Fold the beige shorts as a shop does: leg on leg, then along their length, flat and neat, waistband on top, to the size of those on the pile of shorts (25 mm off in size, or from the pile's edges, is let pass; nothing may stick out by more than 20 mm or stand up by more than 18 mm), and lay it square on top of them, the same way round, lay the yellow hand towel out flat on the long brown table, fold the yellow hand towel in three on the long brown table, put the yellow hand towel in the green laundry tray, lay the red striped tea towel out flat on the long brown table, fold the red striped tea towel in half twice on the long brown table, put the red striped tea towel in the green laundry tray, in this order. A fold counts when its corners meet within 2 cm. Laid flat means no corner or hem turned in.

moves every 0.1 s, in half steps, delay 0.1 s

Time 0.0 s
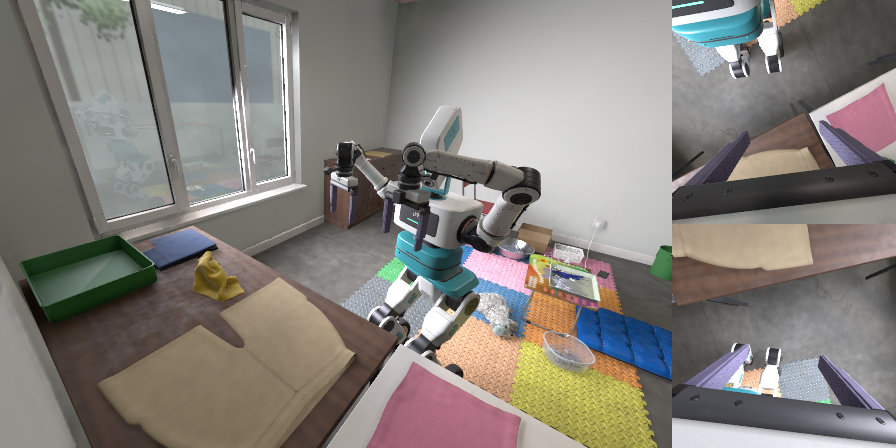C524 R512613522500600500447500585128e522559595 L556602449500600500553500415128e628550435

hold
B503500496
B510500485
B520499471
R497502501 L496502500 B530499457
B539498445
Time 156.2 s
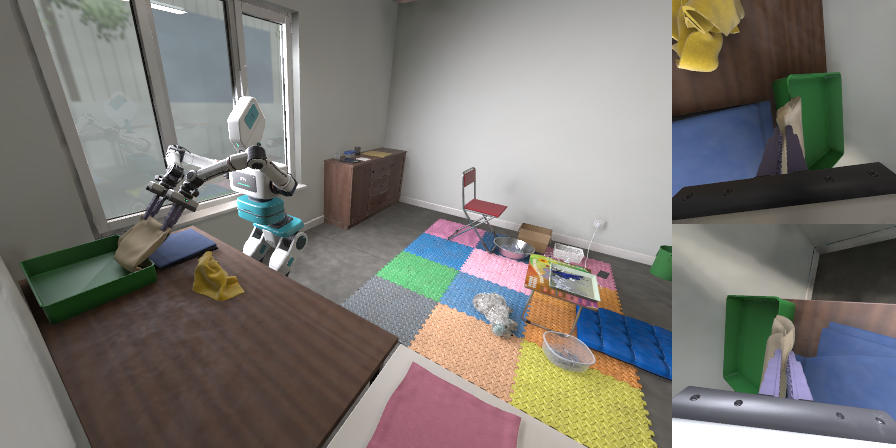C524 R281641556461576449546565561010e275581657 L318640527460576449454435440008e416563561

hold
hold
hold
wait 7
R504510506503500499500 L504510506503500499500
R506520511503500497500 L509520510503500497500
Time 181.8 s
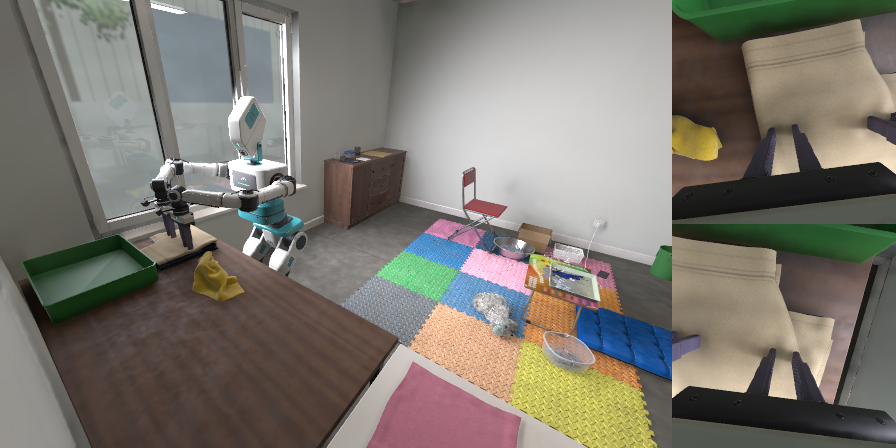C524 R297669571501600500421501561030e277597643 L332669543500600501421500561030e406609547

R499510502 L504508501
R500508504 L505508504
R502510505 L506508507
R504510506 L508508507
R505510508 L508508507
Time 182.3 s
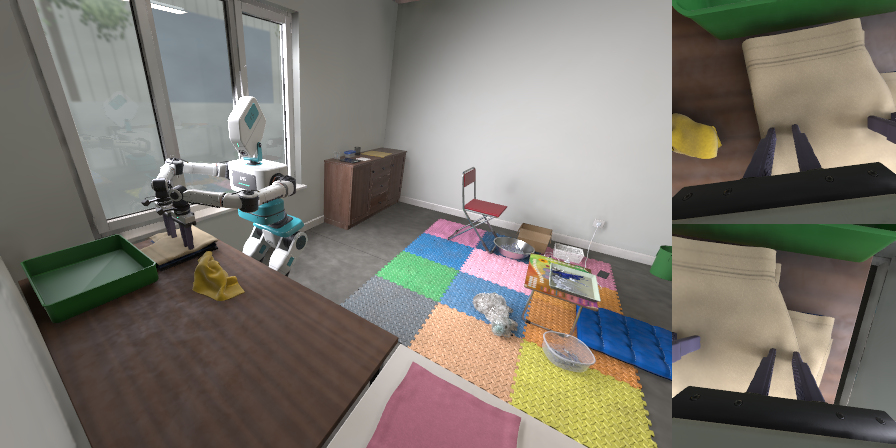C524 R297669571500600499421501561030e276597644 L332669544499600500421500561030e407609546

R505510508 L508508507
L506508507
hold
hold
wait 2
R503510508 L505508504
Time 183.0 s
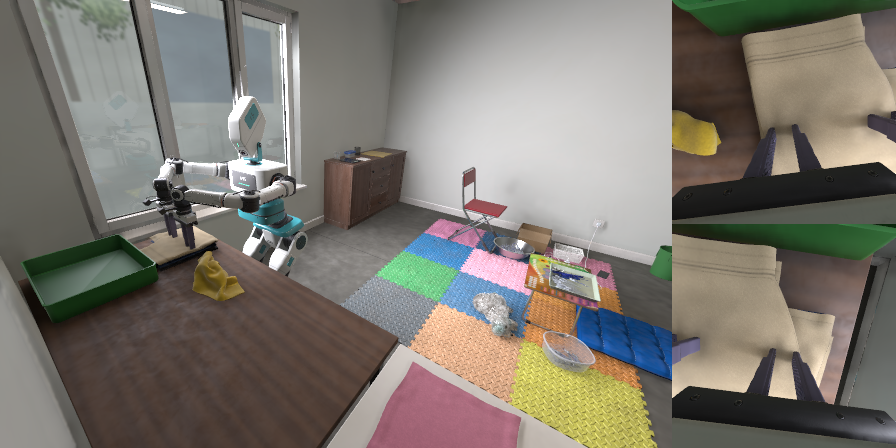C524 R298669572500600499421501561030e276597645 L333669545499600500421500561030e408609546

R506508511
R506508511 L504508506
R506508511 L504508506
R506508511 L506508507
R507508509
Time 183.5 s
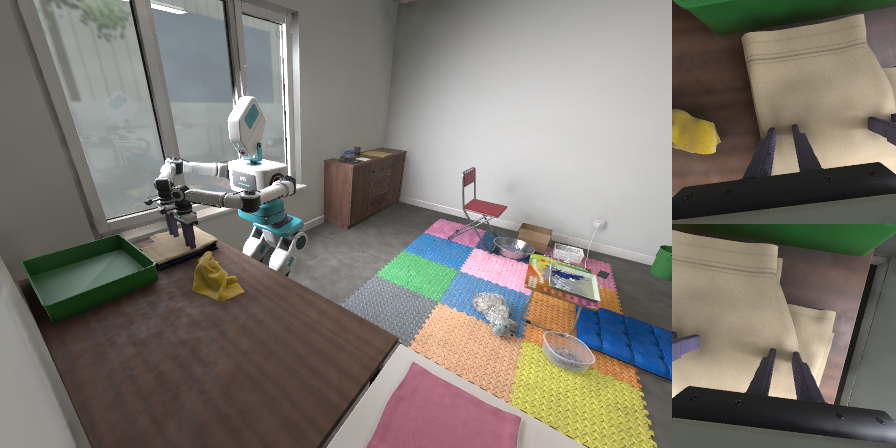C524 R299669574500600499421501561030e275597645 L334669546499600499421500561030e409610546

R507508509 L505506504
R506508511 L505506504
R506508511 L506506507
R507506509
hold
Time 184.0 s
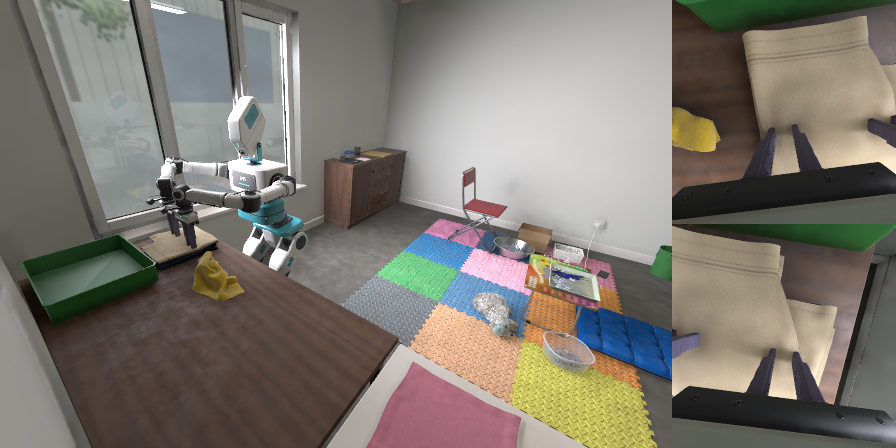C524 R300669575500600499421501561030e275596646 L334669546499600500421500561030e409610546

R502508505
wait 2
R502494505 L503492503
R502480505 L503480503
R499472502 L502472501
R496468500500500500503 L504468500500502500503
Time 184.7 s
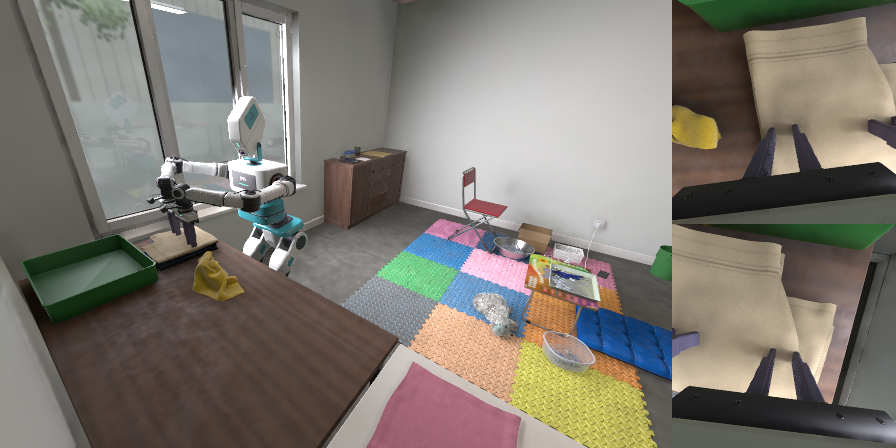C524 R301667576500600500421500561030e275596647 L335667547500600500421500561030e409609546

R480474503497500497500 L523472500500514500500
R460482508495500492505 L546478498500528500505
R451486511492500488500 L556480498500534500500
R451488509492500488507 L558480499500534500500
R451488509491500490500 L558482499501534498500
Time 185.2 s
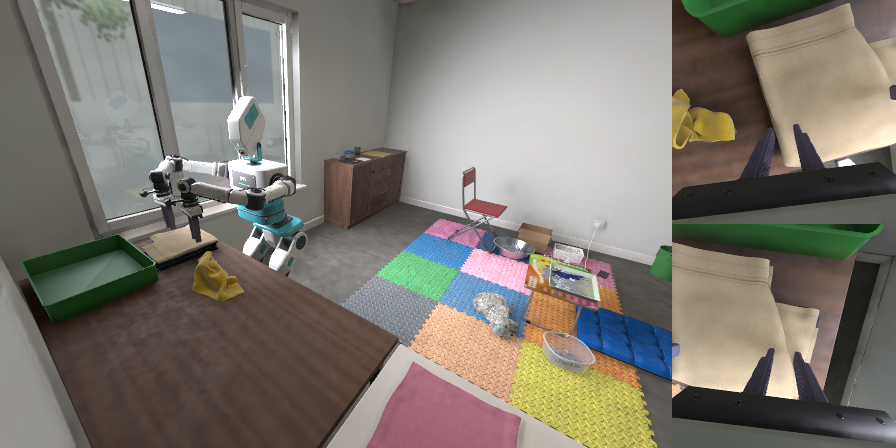C524 R293660578506600496421507561035e271595653 L343660547500600500433500574035e417606543

R451486509491500490503e485500539 L558482499501534498505
R451486509492500488500e487502534 L556480498501534498500e554486493
R453486510493500491500 L552482499501532498500e551476496
R471494508 L532490500501518498500e530482499
R490498503 L511498500501506498500e513490501
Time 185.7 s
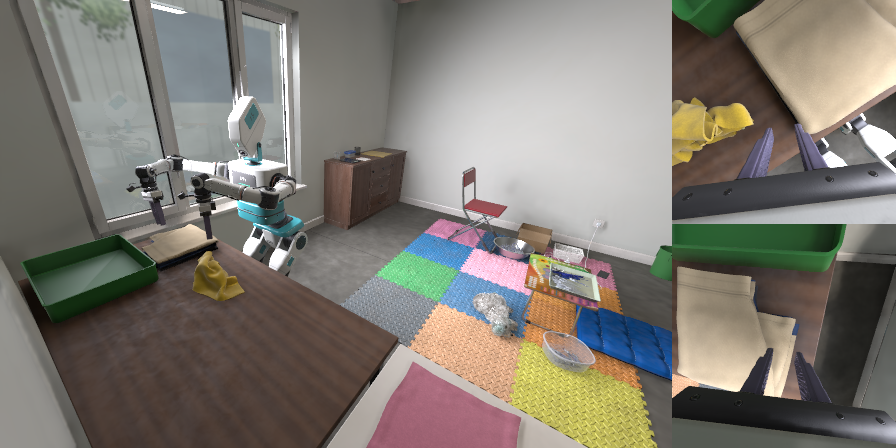C524 R280657580516598488422520560040e267597663 L359654546500600499460500592040e432602540

R501500498500500500500
R501500498
hold
hold
R505494504501500503500 L506498490500512500500
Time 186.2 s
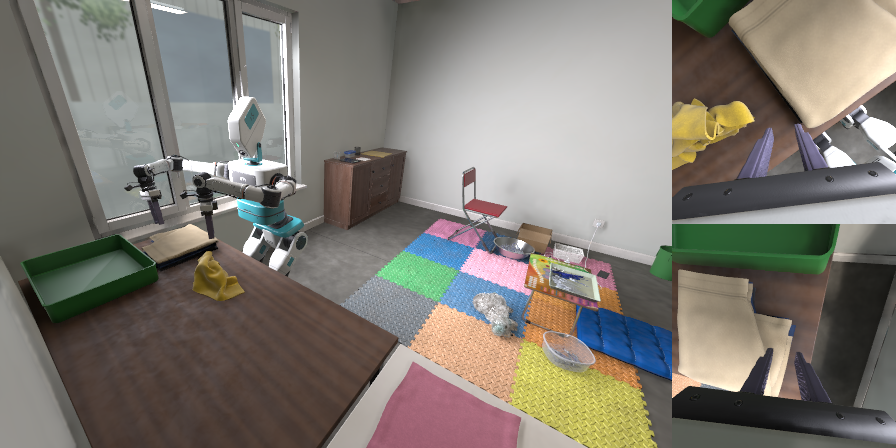C524 R279656581516598487422521560040e267597664 L360654546500600500462500593040e433601541

R510486506500500506503 L515496478500526500503
R512480507499500508500 L517496472500532500500
R512480509499502508500 L517496472500532500500
R510482508499502508500 L517496472500532500500
R510482506500500506500 L516496474500532500504
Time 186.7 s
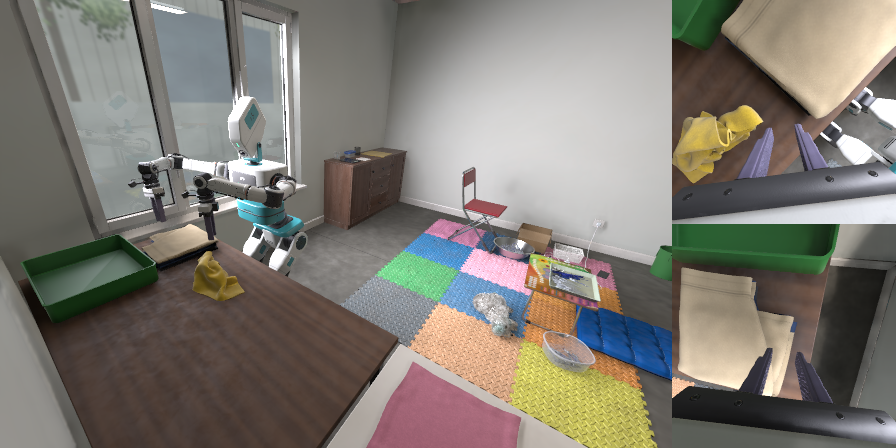C524 R281653582511599487422516560043e267594665 L363653541500600500483500599040e437601540

R512480507500500506500 L515496473500532500500
R512482509499500508500 L515496473500530500500
R512482509499500508500 L516496474500530500500
R512482509500500506503 L517496472500532500500
R512482507500500506500 L517496472500532500503
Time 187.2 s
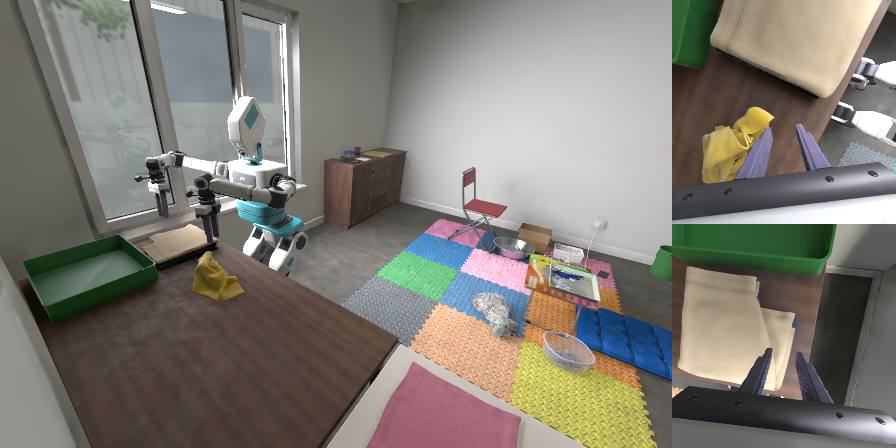C524 R285647584503599486421511560043e268591667 L368652533500600500514500599044e440602540

R512482507500502506504 L516496474500532500500
R512482507499500508500 L516496474498532499500
R512482509499500508505 L517496472498530499500
R512482509500500506500 L517494472500530500500
R510482506500500506500 L516494474500532500500
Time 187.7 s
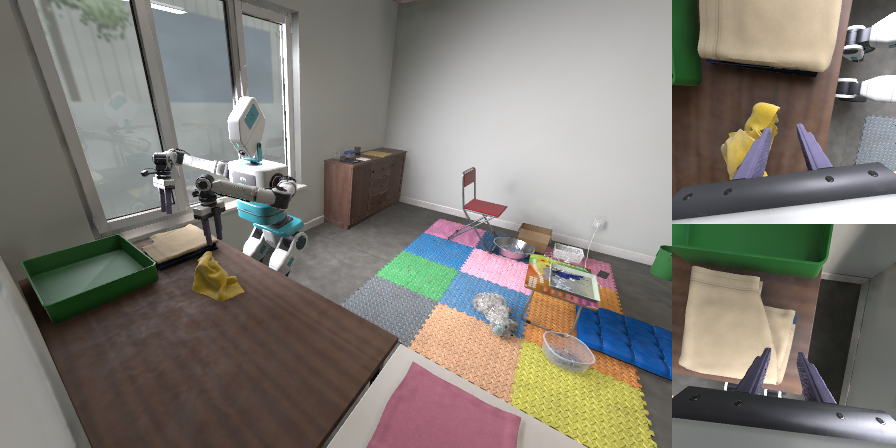C524 R288642586496599485421506561048e269588667 L372651526500600500543500590047e444602540

R510482506499502508500 L515496473500532500503
R512480509499502508500 L515496473500532500500
R513482509500500506503 L517496472500532500500
R512484507500500506500 L516496474498528499500
R507490503 L510498485498518499500
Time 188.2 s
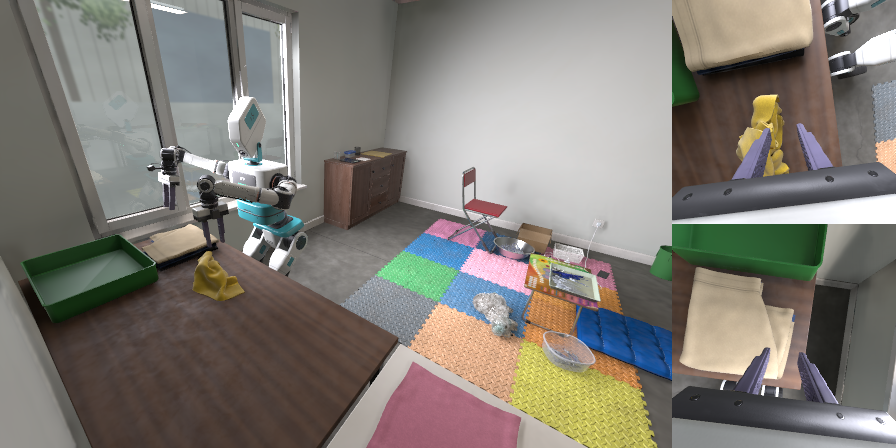C524 R291637589489598484421501561051e270584668 L377649518500600500569500573050e446603540

L501498496500506500500
hold
hold
hold
hold
hold
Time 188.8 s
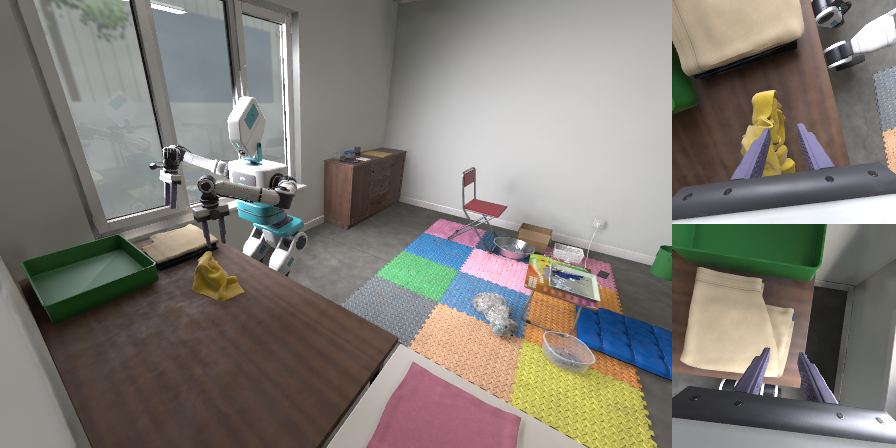C524 R292636589487598484421500561051e270583667 L378649517500600500574500567050e446602540

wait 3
L501496498498514499500
L500492494496528500500
L498490493496532500500
L501492492496532500500
L499492491496534500500
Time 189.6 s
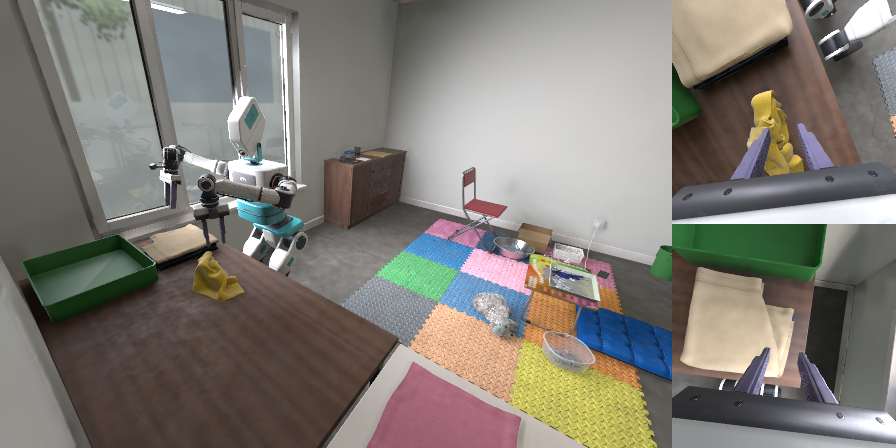C524 R292636589487598484421500561051e270583667 L378647516500600498584501554050e446602541

L499490491496534500500
L498490493494532500500
L500492494494532498500
L500492494496532499500
L499492491496532500500
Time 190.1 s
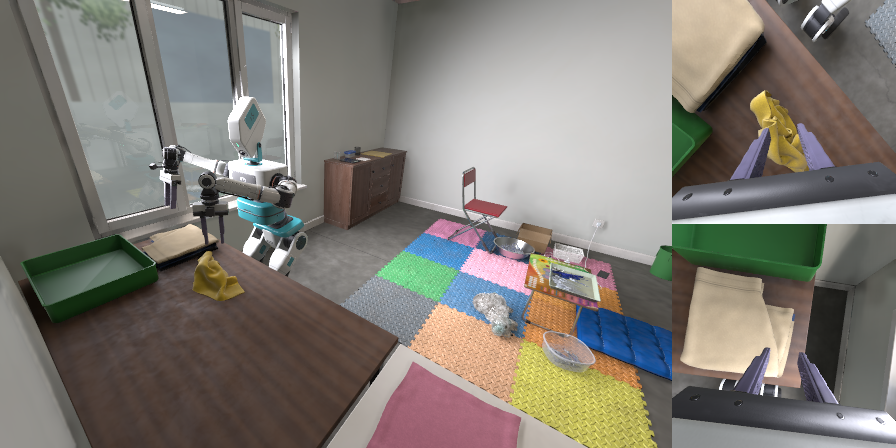C524 R292636589487598484421500561051e270583667 L378645514499600493597503525050e446601541

L499492491496532500500
L500492494496532500500
L500492494496532500500
L498492493496532500500
L498490493496532500500
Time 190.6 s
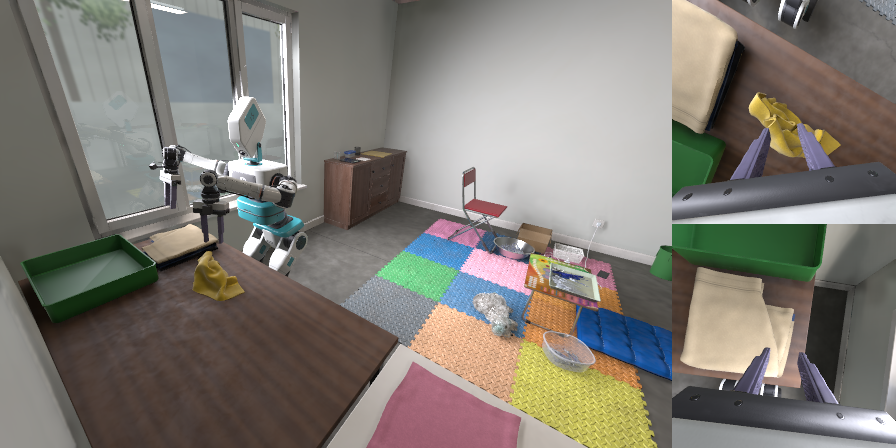C524 R292636589487598484421500561051e270583667 L378643512496599490600503494050e448601541

L499490491494532498500
L501492492494534498500
L500492494496534500500
L501492492496532500500e512494502
L498492493496532500500
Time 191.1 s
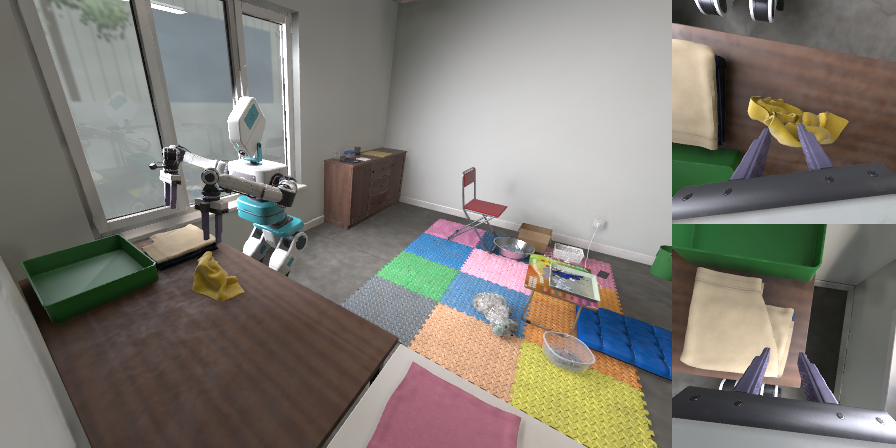C524 R292636589487598484421500561051e270583667 L378640509493599488593502462050e449600541

L498492493496532500500
L498492493496530499500
L500496496496518499500
hold
hold
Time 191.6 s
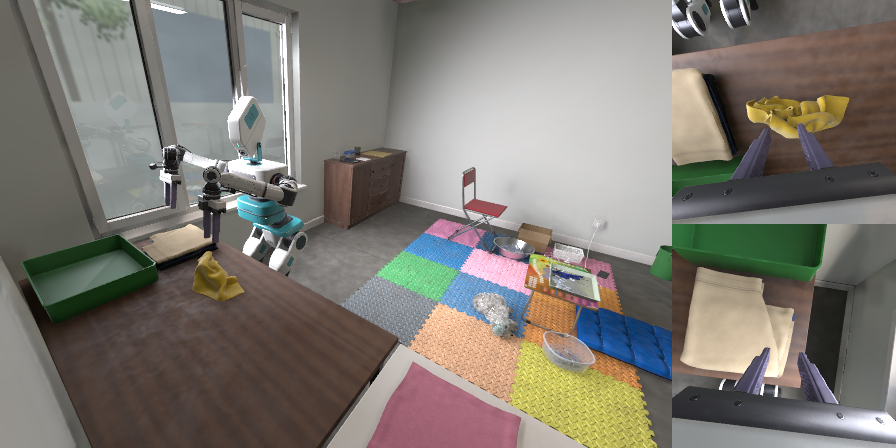C524 R292636589487598484421500561051e270583667 L377638508489598486579500439050e450599541

hold
B500500504
B499500510
B498500518
B498500526
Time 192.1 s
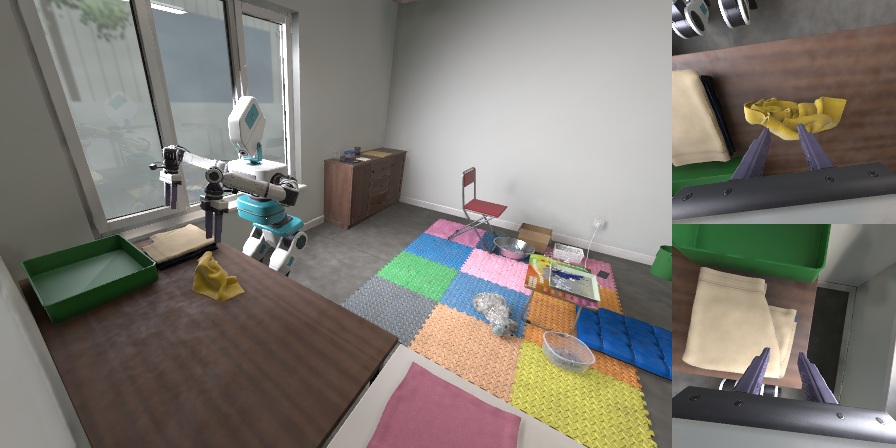C524 R294636587488598484420500560051e270583666 L381639508490598486581500441050e452599542

L503498499 B498500533
B497500539
B497500546
R503498499 L502500501 B496500552
B496500558
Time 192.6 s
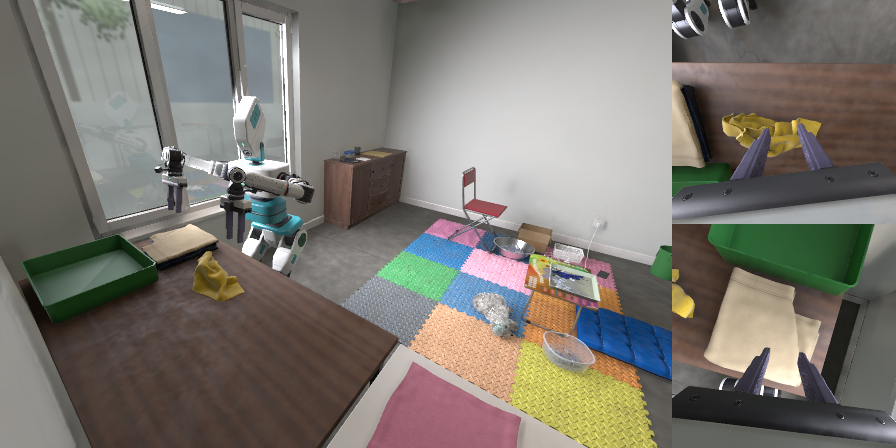C524 R307636574490598482412500547051e272583650 L405638508492598484588500453050e468599552

B495499563
R500500500 B495499567
B495500571
L502500501 B495500575
B494500578
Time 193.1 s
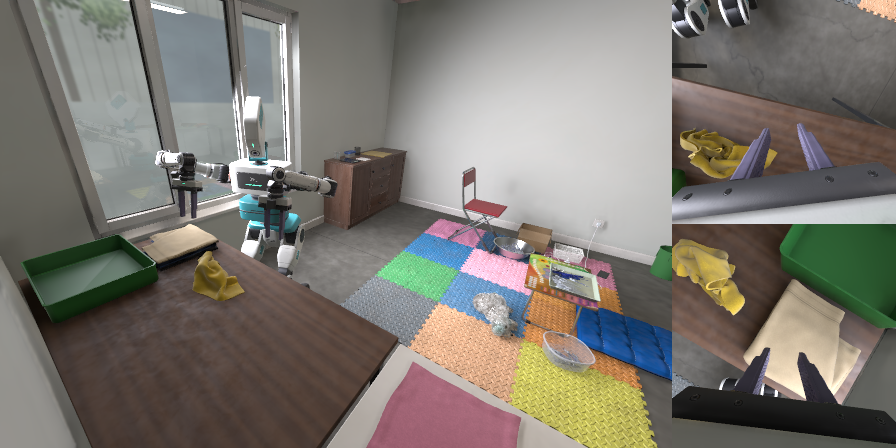C524 R333636556495598480403500523051e280583621 L445638518496598483597500477050e495599575

B494499580
B494499581
R500500500498498499500 B494500582
B494500582
B494500581
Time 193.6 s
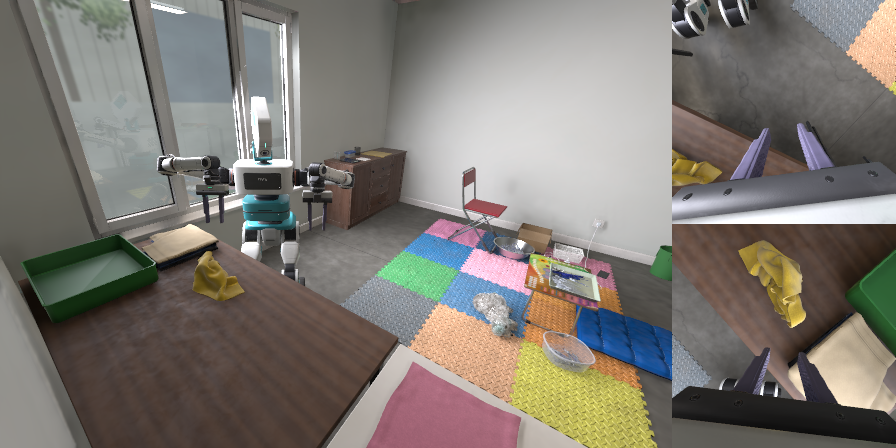C524 R371636545502598479400500491051e299583591 L489638543502598482600500508050e518599613

R500500500 B494499580
B494499578
B494500575
B495500572
B495500568
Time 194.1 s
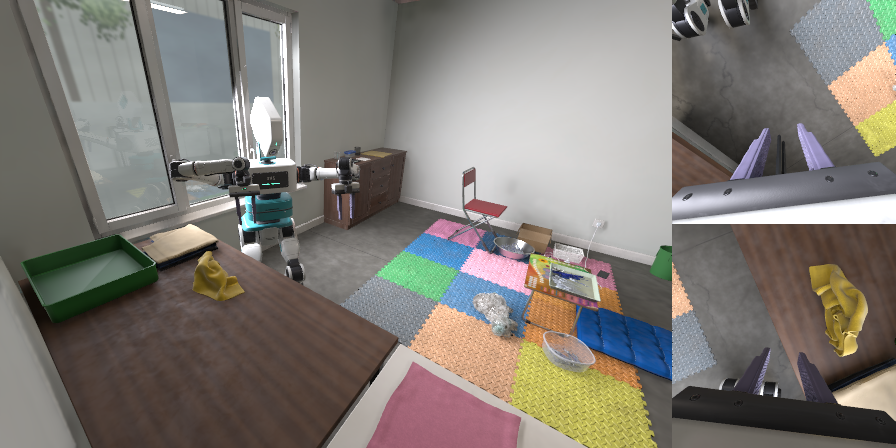C524 R408636545508598481407500462051e326583568 L521638578507598484593500538050e529599654

B495500564
B496500559
B496499553
L499500497 B497499546
R498500499 B497500540
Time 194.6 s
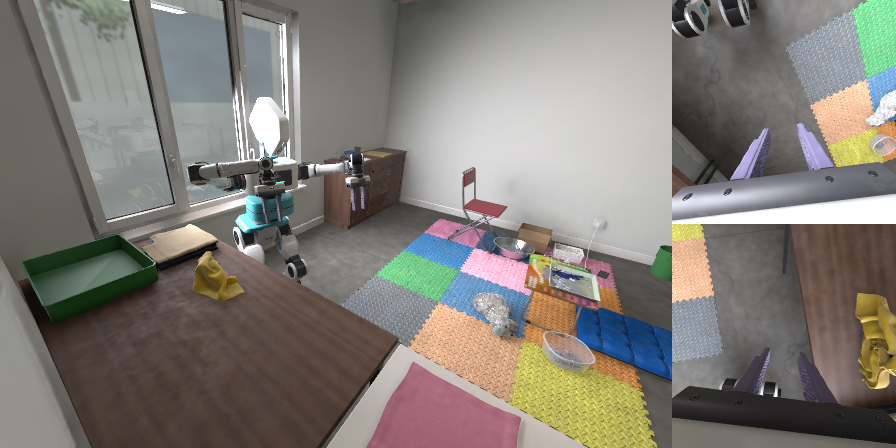C524 R436636553512598483419500442051e352583556 L538638611510598486582500558050e528599688

B498500534
R498500499500502500500 B498500527
B498500519
L499500497 B499500512
R498500499
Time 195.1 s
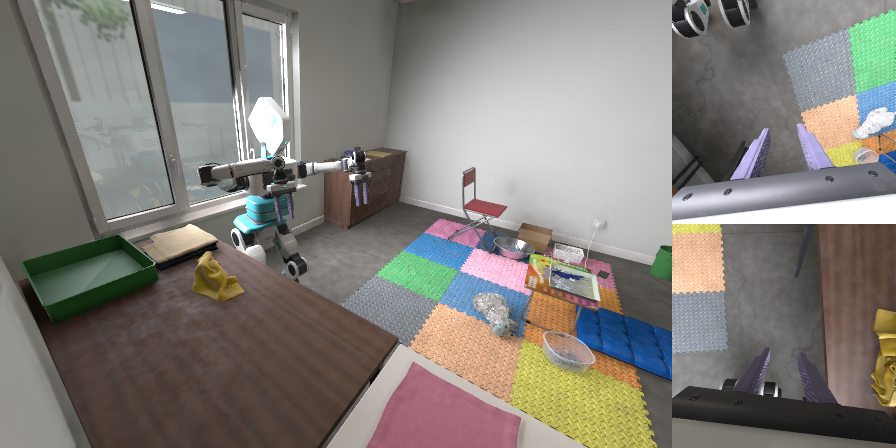C524 R447636559513598484425500434051e365583552 L543638627512598487575500566050e524599704

B504500501
B511500500
B519500500
B526500500
B533500500
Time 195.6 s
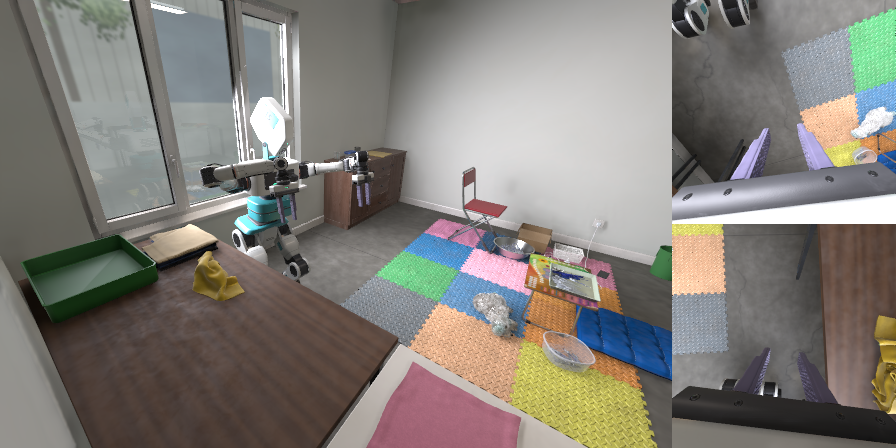C524 R451636554514598484425500434051e369583549 L548638623512598487575500566050e527599702

B539500500
B546500500
B551500500
B556500500
B560500500
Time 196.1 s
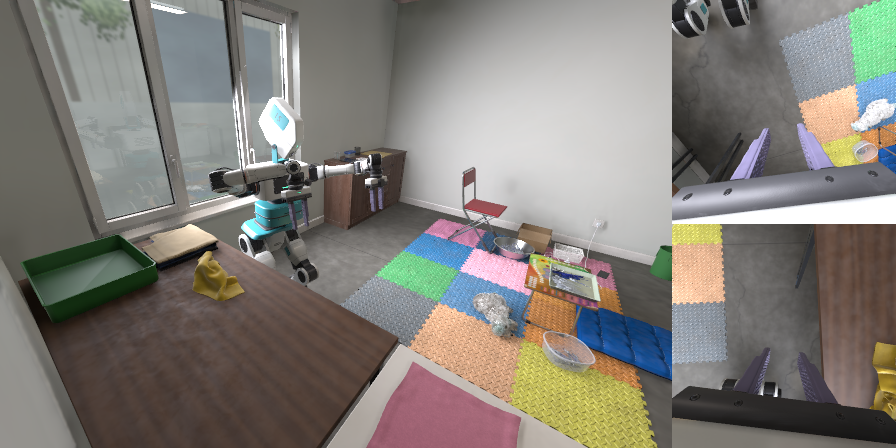C524 R469636537514598484425500434051e385583533 L565638606512598487575500566050e543599686

B564500500
B567500500
B569500500
B570500500
B570500500
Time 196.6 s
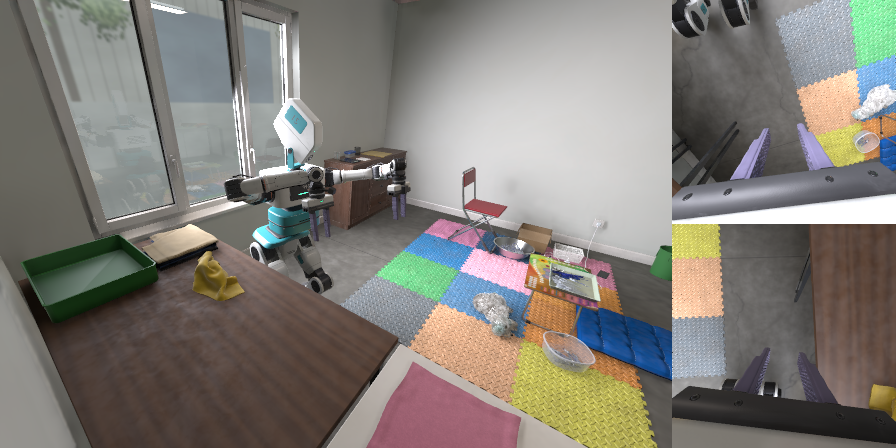C524 R494636511514598484425500434051e410583507 L590638579512598487575500566050e568599660

B569500500
B568500500
B566500500
B563500500
B559500500
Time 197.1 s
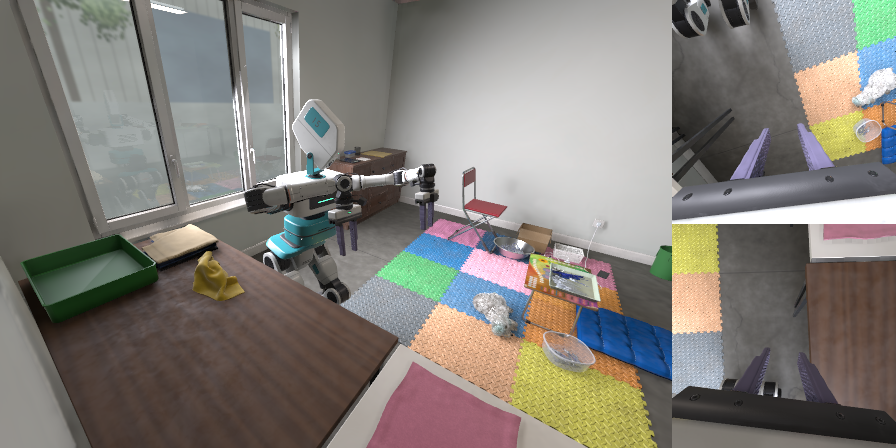C524 R521636484513598484425500434051e437583480 L617638552512598487575500566050e595599633

B555500500
B550500500
B544500500
B538500500
B531500501
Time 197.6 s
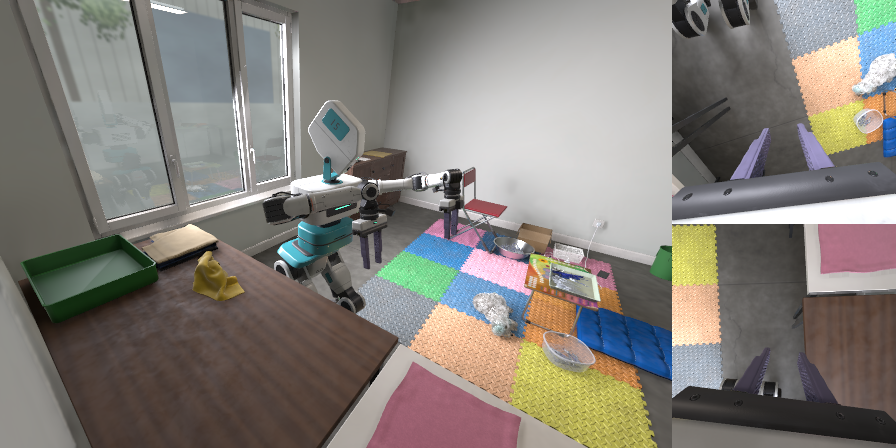C524 R541636464513598484425500434051e458583459 L637638532512598487575500566050e616599612

B524500501
B516500500
B509500499
B503500498
B501500494
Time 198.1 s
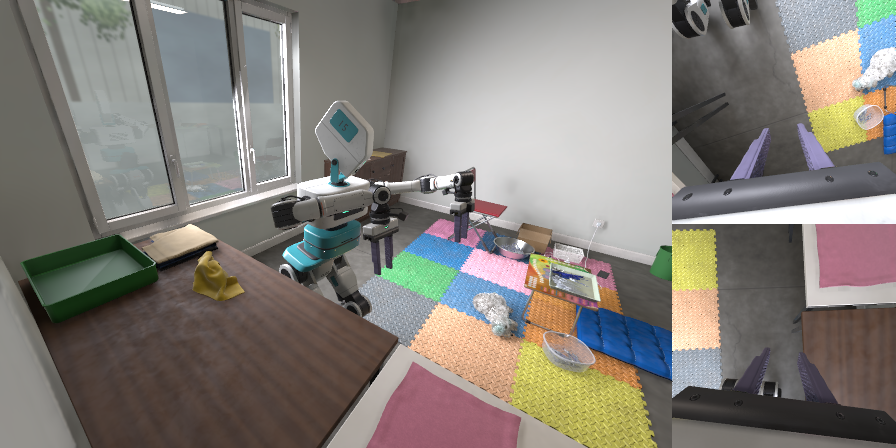C524 R547636457513598484425500434051e466583450 L644638525512598487575500566050e624599603

B501500488
B503500481
B504500473
L499500497 B506500466
R498500499 L499500497 B506500460
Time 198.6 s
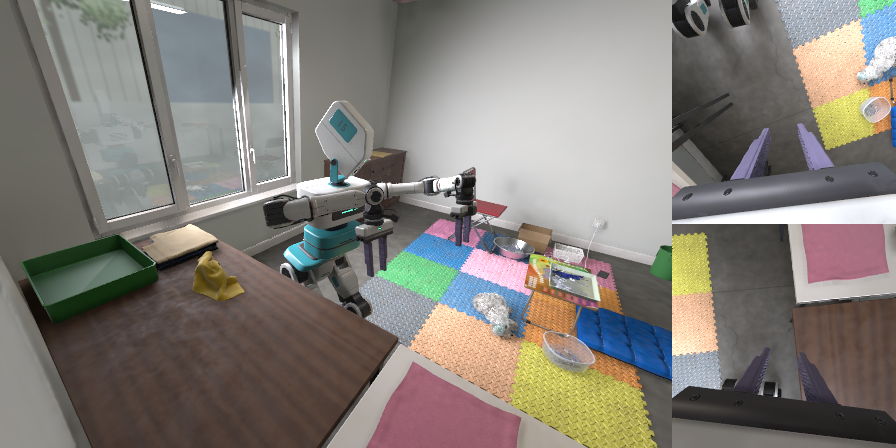C524 R540636453512598483420500439051e460583451 L641638514511598486579500561050e626599595

B507500454
B508500448
B509500443
L499500497 B509499438
R498500499 B509499433
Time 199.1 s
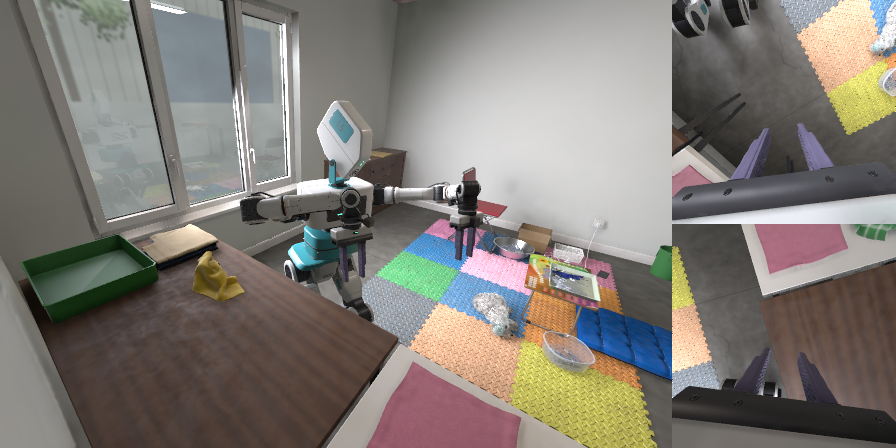C524 R518636443509598481410500456051e440583457 L629638484508598484590500544050e631599567

B510499429
B511500426
B512499423
L500500500500502500500 B512499421
L498500499 B512499419
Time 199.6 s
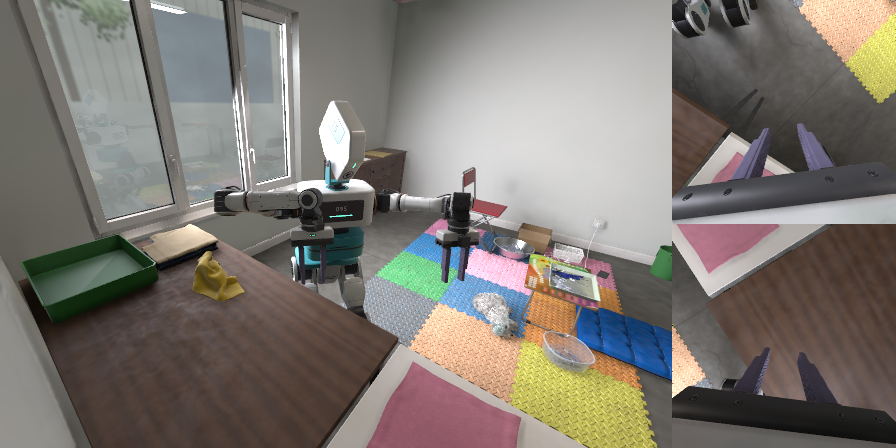C524 R484636437503598479401500483051e414583472 L602638445503598483599500517050e627599526

B512499418
B512499417
B512499418
B511499418
B511499420
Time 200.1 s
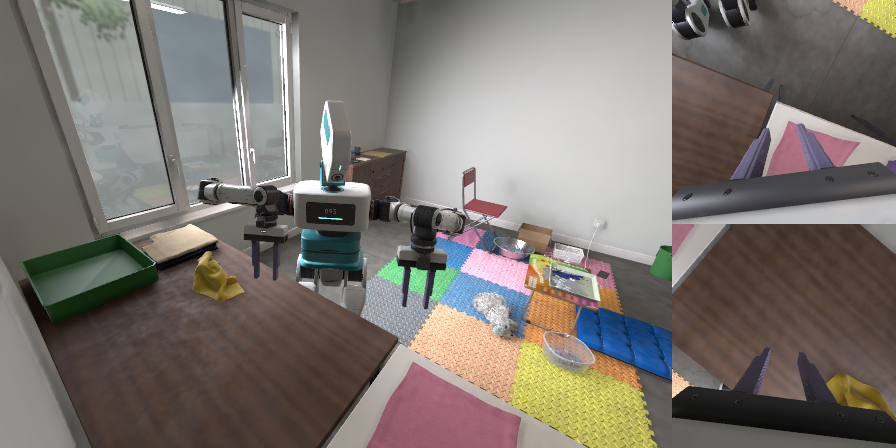C524 R442636443496598479402500518051e386583503 L555638410497599483598500482050e604599474

B512499421
B512500424
B511500427
B510499431
B509499435
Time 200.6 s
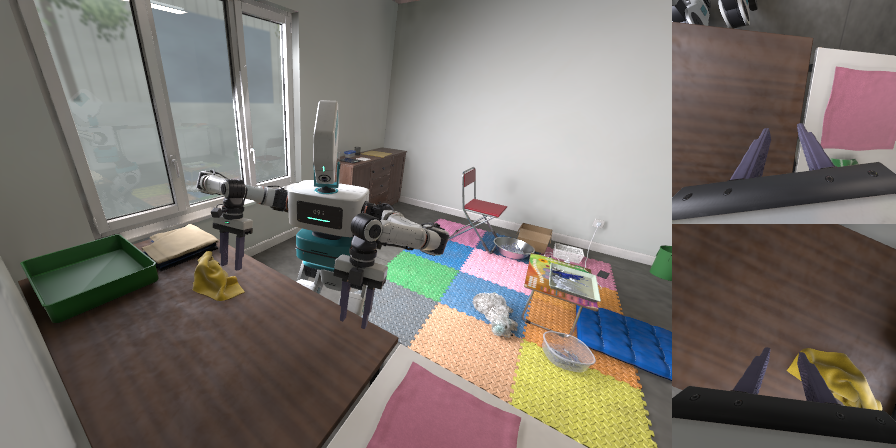C524 R413636457491598481410500543051e376583527 L514638396493599485590500457050e580599447

B508499440
B508500445
L502500501 B508500450
L503500499 B507500455
B505500462
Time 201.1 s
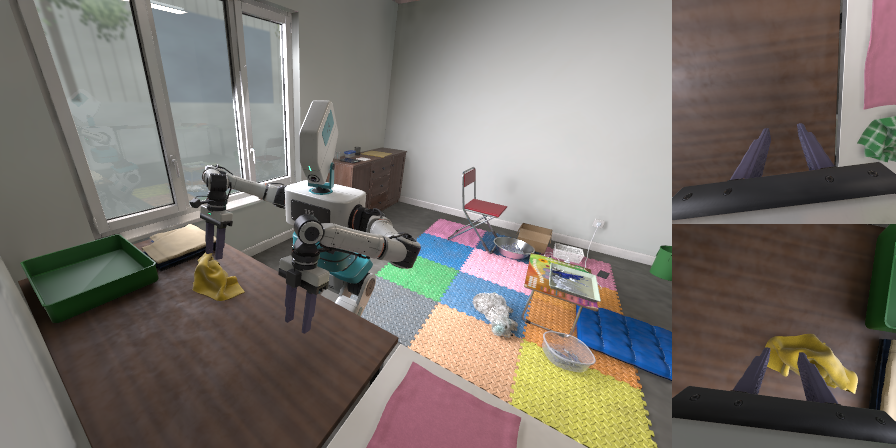C524 R393636474487598484421500561051e371583551 L478638393490599486579500438050e553599427

R503500499 B504500469
B504500476
B503500482
L503500499499498502500 B501500489
hold
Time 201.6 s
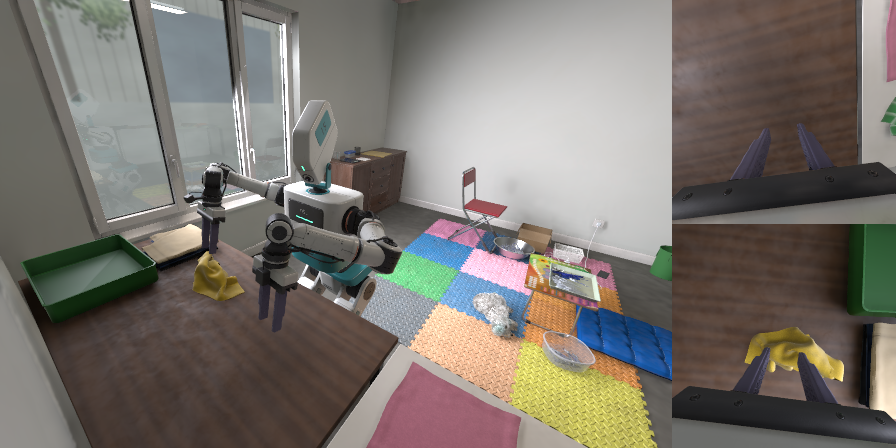C524 R385636483486598485428500569051e371583563 L461638394488598487572500431050e538599420

hold
hold
hold
R499500502 L498502506500498500500
R492500514501498498500 L480510535503492499500
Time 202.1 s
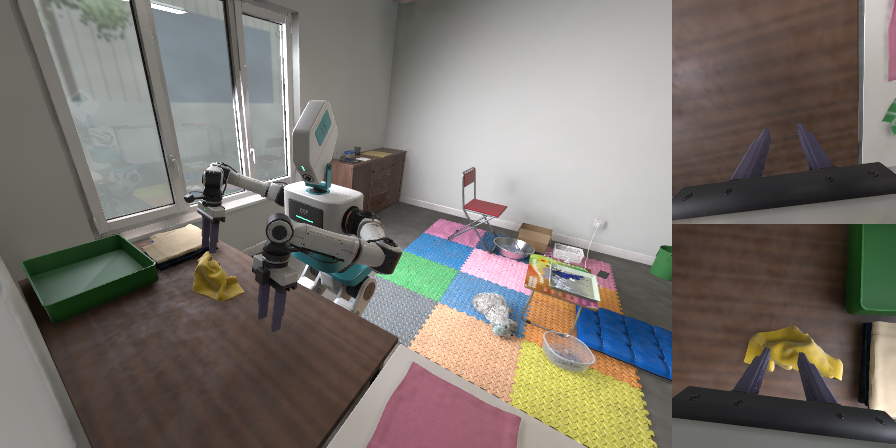C524 R385636484485598485428500569051e371583564 L461638394488598487573500431050e538599420

R485500528499498497500 L461520567504486500500
R482502536499498497500 L452522580504482500500
R482500536499496497500 L453522583506480500500
R483500534500496496500 L453524583507482498500
R482500536501496496500 L451524582507482498500
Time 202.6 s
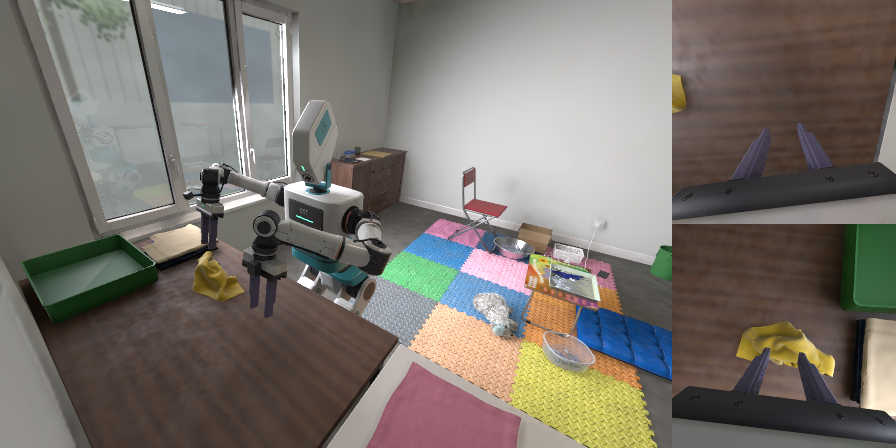C524 R381636492488598484426502567051e370586572 L451644413490599489582502443050e530600420

R482500536501496498500 L452524580506482500500
R483500534501498498500 L454524581506482500500
R483500534501498496500 L454524581506480500500
R483502534500496496500 L453524583506482500500
R484502537499496497500 L453522583506482500500
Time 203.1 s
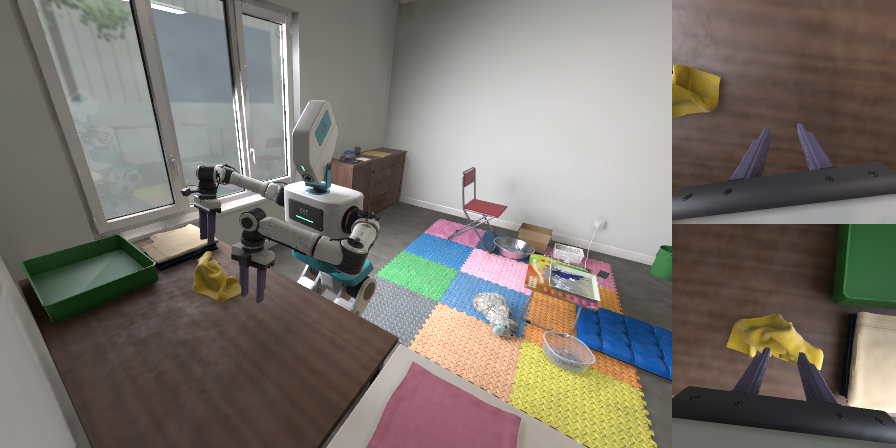C524 R376636501492598484424504565051e369589583 L438650435492599493591504459050e515602422

R484500537501496498500 L454522581507482498500
R483500534501498496500 L454524581507482498500
R483500534500498496500 L452524580506480500500
R482500536499496497500 L452524580506482500500
R482500536501496498500 L454522581506482500500
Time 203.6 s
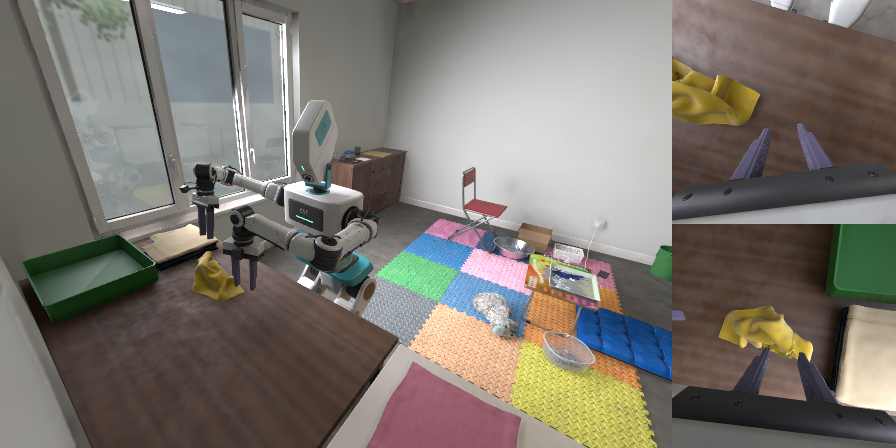C524 R371636511495598483422507562051e369594593 L425657458495600497597505477050e497604429

R483500534501496498500 L454522581506482500500
R483500532501498498500e508506529 L456524575504482501500
R490502520501498498500 L474532546502490501500
L492538514
R501500498 L498540499
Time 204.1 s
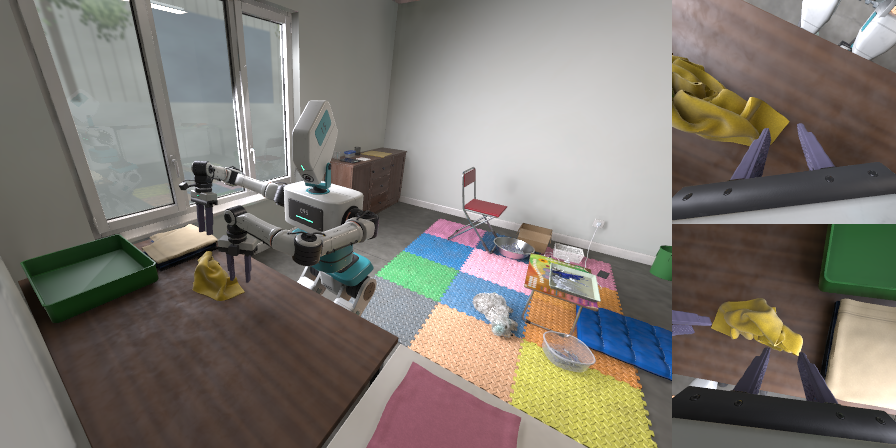C524 R367636519498598483420509560051e371596601 L415664475496600500599504490050e483606439

L501542498
L500542500
L501538498
R500500500 L501528498
L500518500
